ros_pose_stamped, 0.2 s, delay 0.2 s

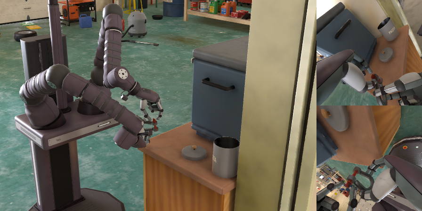R 486 130 96, -59 78 20, -2 24 -97, 49, tips 16 9 140, 24 72 141, 7 73 140, -9 36 58, -23 36 52. L 520 151 147, 1 24 -97, -69 -70 -18, 8, tips 15 -25 139, 15 -60 140, 7 -35 80, -8 -32 70, -22 -32 63. Camera 1811 -983 912, -69 62 -38, 67 74 0
right_pose: {position: {x: 0.4862, y: 0.1298, z: 0.0963}, orientation: {x: -0.585, y: -0.240, z: 0.200, w: 0.748}}
right_gripper: {position: 0.0487}
right_thumb: {thumb_x: 0.0162, thumb_y: 0.0092, thumb_z: 0.1400}
right_index: {index_x: 0.0237, index_y: 0.0722, index_z: 0.1407}
right_middle: {middle_x: 0.0066, middle_y: 0.0735, middle_z: 0.1403}
right_ring: {ring_x: -0.0092, ring_y: 0.0365, ring_z: 0.0578}
right_little: {little_x: -0.0231, little_y: 0.0356, little_z: 0.0520}
left_pose: {position: {x: 0.5197, y: 0.1511, z: 0.1474}, orientation: {x: -0.921, y: 0.371, z: 0.038, w: 0.114}}
left_gripper: {position: 0.0076}
left_thumb: {thumb_x: 0.0148, thumb_y: -0.0245, thumb_z: 0.1394}
left_index: {index_x: 0.0149, index_y: -0.0596, index_z: 0.1403}
left_middle: {middle_x: 0.0066, middle_y: -0.0347, middle_z: 0.0798}
left_ring: {ring_x: -0.0085, ring_y: -0.0323, ring_z: 0.0698}
left_little: {little_x: -0.0222, little_y: -0.0321, little_z: 0.0626}

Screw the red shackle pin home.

right_pose: {position: {x: 0.4863, y: 0.1294, z: 0.0966}, orientation: {x: -0.585, y: -0.241, z: 0.199, w: 0.748}}
right_gripper: {position: 0.0338}
right_thumb: {thumb_x: 0.0180, thumb_y: 0.0480, thumb_z: 0.1300}
right_index: {index_x: 0.0217, index_y: 0.0515, index_z: 0.1343}
right_middle: {middle_x: 0.0055, middle_y: 0.0531, middle_z: 0.1331}
right_little: {little_x: -0.0231, little_y: 0.0357, little_z: 0.0520}
left_pose: {position: {x: 0.5183, y: 0.1491, z: 0.1459}, orientation: {x: -0.990, y: 0.059, z: 0.006, w: 0.124}}
left_gripper: {position: 0.0073}
left_thumb: {thumb_x: 0.0146, thumb_y: -0.0247, thumb_z: 0.1394}
left_index: {index_x: 0.0147, index_y: -0.0588, index_z: 0.1396}
left_middle: {middle_x: 0.0065, middle_y: -0.0349, middle_z: 0.0801}
left_ring: {ring_x: -0.0085, ring_y: -0.0326, ring_z: 0.0691}
left_little: {little_x: -0.0221, little_y: -0.0321, little_z: 0.0627}
